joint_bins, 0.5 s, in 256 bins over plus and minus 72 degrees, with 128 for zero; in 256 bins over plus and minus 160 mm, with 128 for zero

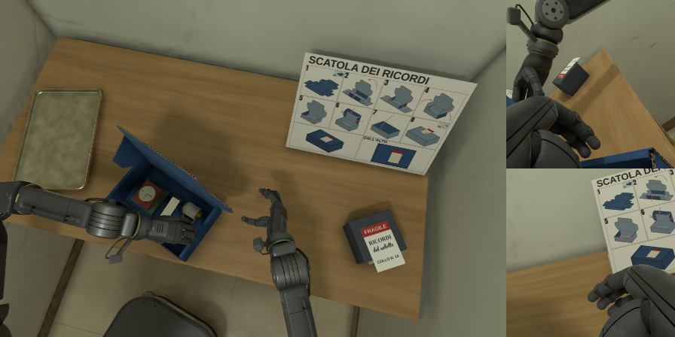R joints 76 53 -66 96 85 -41 64, 621 -137 923, 7 81 -58, 100 -9 0, 71, tips 13 -2 105, 18 81 105, 4 81 105, -11 81 102, -23 80 90. L joints 98 41 -89 117 86 -45 16, 462 -13 887, 9 -18 -98, -41 89 -20, 26, tips 13 -20 104, 17 -59 105, 4 -59 105, -10 -59 102, -23 -61 92. Torso joints 529. Base. Camera 446 -238 1769, 29 17 -94, 48 -88 -1

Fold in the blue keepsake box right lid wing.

129 120 127 125 120 128 135 223 128 128 128 128 128 128 128 128 128 128 128 128 128 128 128 124 127 126 128 123 130 129 84 128 128 128 128 128 128 128 128 128 128 128 128 128 128 128 128 128 128 128
